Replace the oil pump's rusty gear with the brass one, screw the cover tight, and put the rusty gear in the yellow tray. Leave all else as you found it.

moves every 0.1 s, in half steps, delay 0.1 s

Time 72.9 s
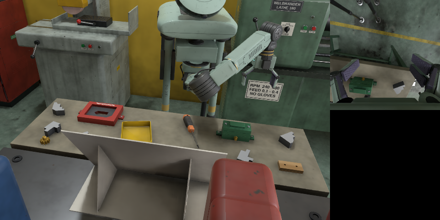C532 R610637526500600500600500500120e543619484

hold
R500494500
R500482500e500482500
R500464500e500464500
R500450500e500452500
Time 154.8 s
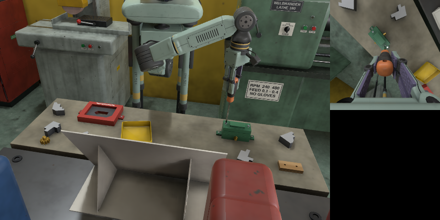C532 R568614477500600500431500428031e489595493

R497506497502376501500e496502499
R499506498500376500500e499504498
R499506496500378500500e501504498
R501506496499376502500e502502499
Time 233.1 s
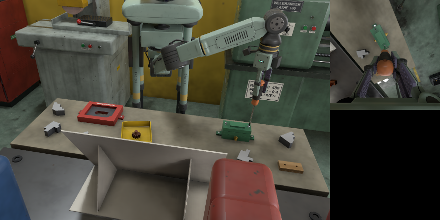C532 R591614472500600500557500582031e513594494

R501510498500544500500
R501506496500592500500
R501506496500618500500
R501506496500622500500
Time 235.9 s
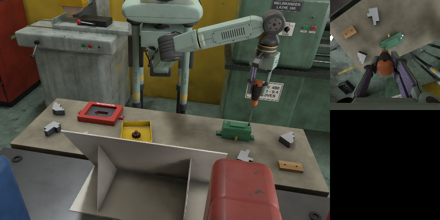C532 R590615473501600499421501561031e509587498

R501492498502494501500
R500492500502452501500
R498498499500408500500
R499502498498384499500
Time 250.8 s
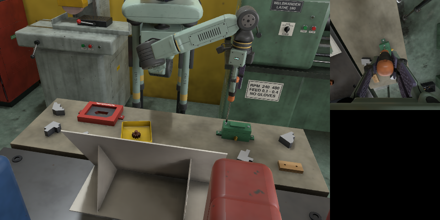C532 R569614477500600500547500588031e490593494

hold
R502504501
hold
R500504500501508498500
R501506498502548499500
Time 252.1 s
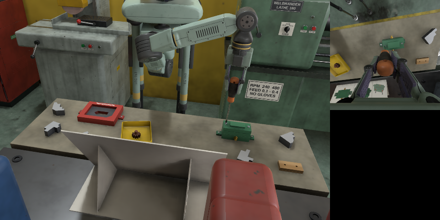C532 R568614476500600500590500457031e488588497

R496508499500622500500e494500500
R496508499500624500500e494502500
R496508499500624500500e495508497
R498508501500624500500e496502499
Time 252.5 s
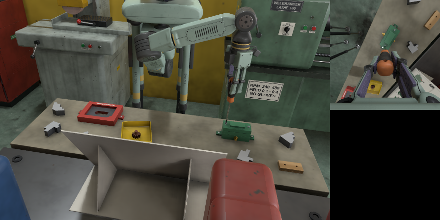C532 R567614476500600500525500403031e487587498

R498508501500622500500e496502499
R499508502502620501500e499506496
R499508502502624501500e498500501
R501508504501620502500e500500500
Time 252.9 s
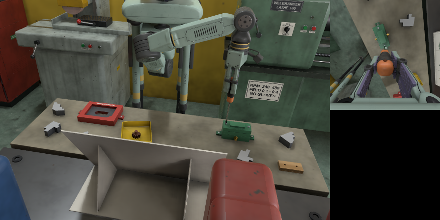C532 R567614476500600500441500419031e486588498

R501508504501622502500e499506496
R501508502502622501500e501502498
R501508502502622501500e501504498
R503508503502620501500e503506497
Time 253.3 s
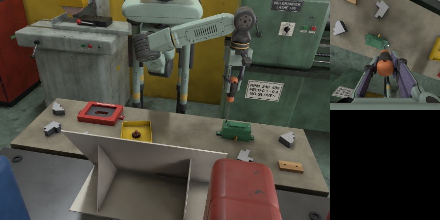C532 R567614477500600499402500483031e486587498

R504508501502614501500e503504497
R502508501502572501500e502502499
R502508501502530501500
R500508500502506501500
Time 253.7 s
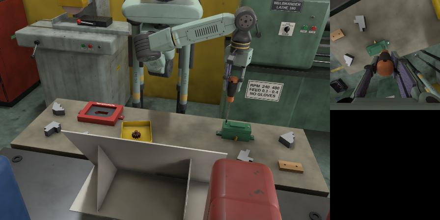C532 R568614477500600499416501555031e487587498

hold
R501506498
R501498498
R501492498502492501500
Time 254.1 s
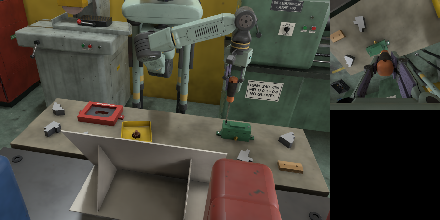C532 R568614477500600499417501555031e487587498

R498492499502452501500
R496498499500408500500
R497502497500384500500
R499502498500378500500e509530480
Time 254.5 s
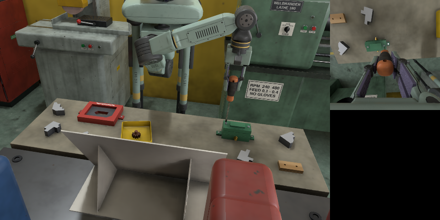C532 R567613477500600500401500514031e488590496

R499500498500380500500e504514491
R499500498500382500500e501502498
R499500496500378500500e500498500
R499500496500380500500e500498500
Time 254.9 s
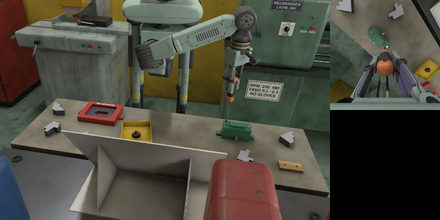C532 R567613476500600500425500433031e489594494

R501500496500378500500e502500501
R501500496500382500500e502500501
R503498497500380500500e504498501
R503498497500382500500e502498501
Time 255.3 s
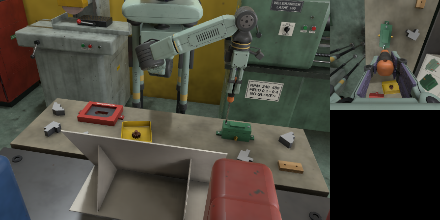C532 R567614475500600500504500400031e489594494

R502500499500382500500e502500501
R504500499500378500500e502500501
R504500501500378500500e504500499
R504500501500380500500e502500499
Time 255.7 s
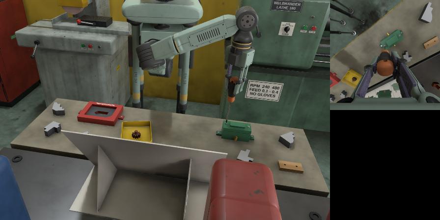C532 R568613475500600500579500439031e490594494

R504500501500382500500e502502499
R504500501500378500500e502500501
R503500503500378500500e502500501
R501500504500378500500e500500500
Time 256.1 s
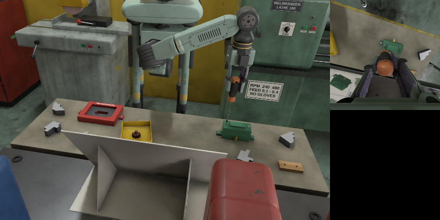C532 R569613475500600500598500521031e491594493

R501500504500378500500e500502500
R499500504500386500500e498502499
R499506502500426500500
R500510500500482500500
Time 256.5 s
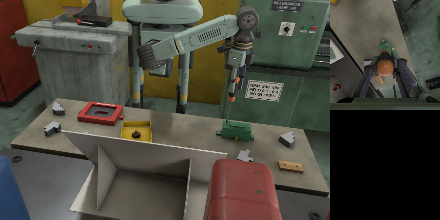C532 R569614476500600500551500586031e491594493

R501510498500544500500
R501506496500594500500e487470519
R502506494500618500500
R499506496500622500500
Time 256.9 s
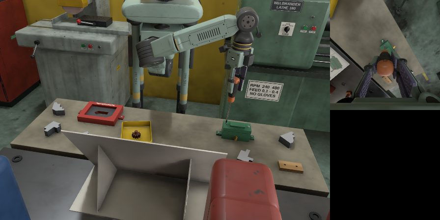C532 R569614476500600500580500560031e490592495

R499506496498622499500e491486510
R497506497498624499500e494502500
R497506495500622500500e494504498
R497506497500622500500e494504498
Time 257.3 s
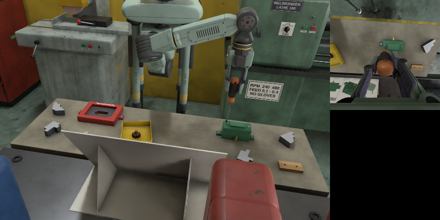C532 R568614475500600500598500478031e488588497

R496506499500624500500e494502498
R496506499498622499500e493500502
R496506499500622500500e494502500
R498506499500622500500e496502499
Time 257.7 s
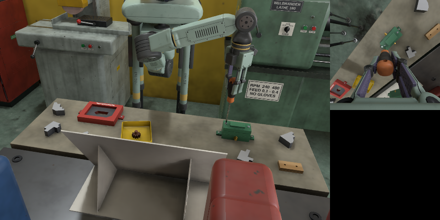C532 R568614475500600500546500411031e487588498

R498506501500624500500e494502498
R498506501499624502500e496502499
R499506502500624500500e496500501
R499506502499626502500e498504499
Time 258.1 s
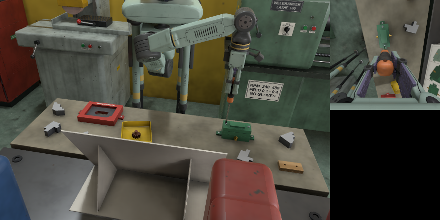C532 R567614476500600500461500408031e487588498

R501506504499622502500e498502499
R501506502499624502500e498500501
R501506502500622500500e499504498
R501506502500624500500e501502498
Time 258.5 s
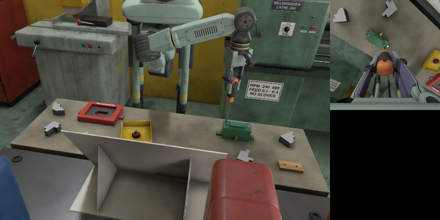C532 R567614477500600500404500472031e487588498

R504506501500622500500e500498500
R504506501500616500500e503508495
R504506499500574500500
R502506499
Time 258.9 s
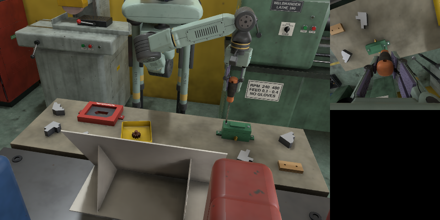C532 R568614477500600500413500550031e487588497

hold
R500506500500502500500
hold
hold
R501498498
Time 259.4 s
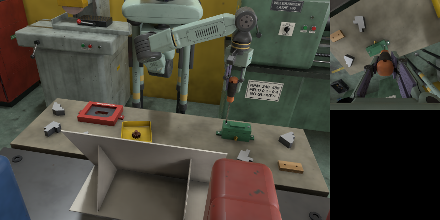C532 R568614477500600500417500555031e487588498

R501492498502494501500e503506495
R498492499500452500500e506520485
R496498499500408500500
R496502499500386500500
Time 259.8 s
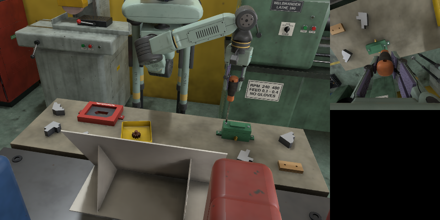C532 R568613477500600500406500535031e488590496

R499502498500380500500e505518489
R499500498500378500500e501504498
R499498498500380500500e499498502
R499500498500378500500e499498502
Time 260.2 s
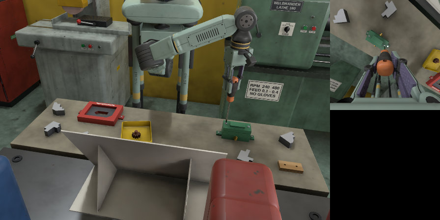C532 R567614476500600500413500451031e489594493

R499500496500380500500e500498500
R499500496500382500500e500500500
R501500496500380500500e502500501
R503500497500378500500e502500501
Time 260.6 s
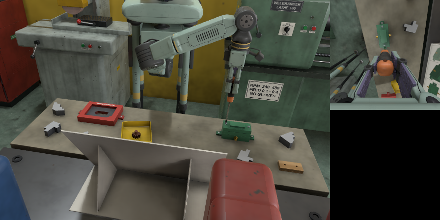C532 R567614476500600500481500402031e489594494

R505500497500378500500e504498499
R504500499500382500500e502500501
R504500499500378500500e502500501
R504500501500376500500e502500501
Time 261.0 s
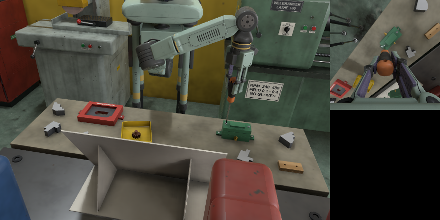C532 R568614475500600500564500423031e490594493

R504500501500380500500e504500499
R504500501500382500500e502502499
R502498501500382500500e502500501
R501500502500380500500e500500500
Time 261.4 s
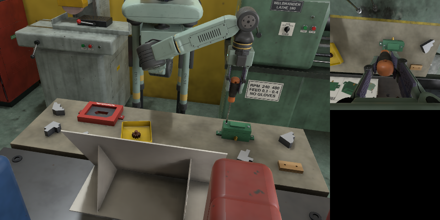C532 R569614475500600500600500500031e491594493

R501500504500380500500e500500500
R501500504500380500500e500500500
R501500504500388500500e500502500
R501504502500426500500
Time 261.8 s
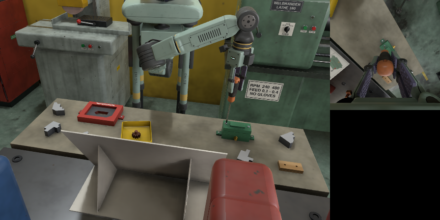C532 R569614476500600500565500576031e491594493

R500510500500480500500
R501510498500544500500
R501506496501592498500e485472519
R500506494501618498500
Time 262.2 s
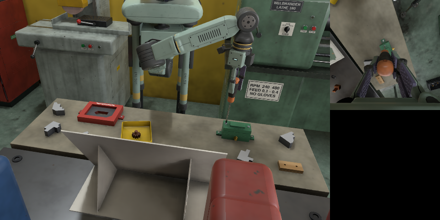C532 R569614476500600500565501576031e490594493

R499506496500624500500
R499506496500622500500e491486510
R499506498500624500500e494500500
R497506497500624500500e495504497
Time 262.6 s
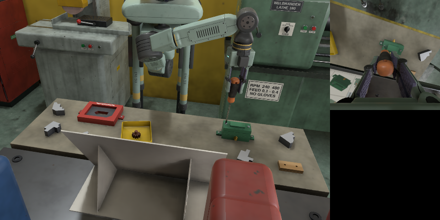C532 R569614475500600500600500499031e488588498

R497506497500622500500e495506497
R496506499500620500500e494506498
R496506499500624500500e493500502
R496506499500624500500e494502500
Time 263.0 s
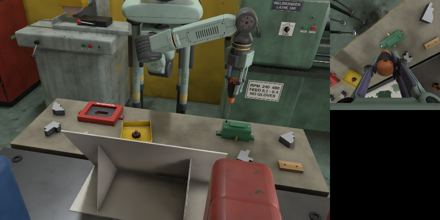C532 R568614475500600500564500423031e488588497

R498506501500624500500e493498502
R498506501500622500500e494500500
R498506501500624500500e495504497
R499506502500626500500e496500499
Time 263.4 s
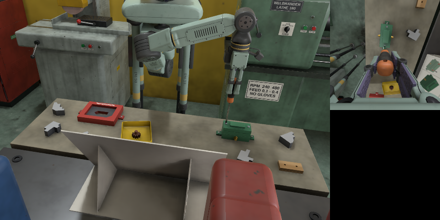C532 R567614476500600500482500402031e487588498

R499506502499624502500e498502499
R501506504499622502500e499504498
R501506504500624500500e498502499
R501506502500622500500e501506496
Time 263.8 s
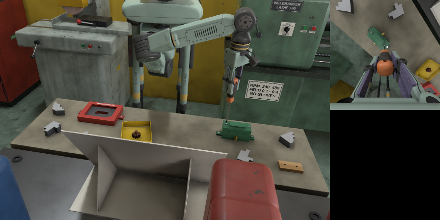C532 R567614477500600500413500451031e486588498

R504506501500624500500e502502499
R504506501502622501500e502500501
R504506501500616500500e503508495
R502506501500574500500
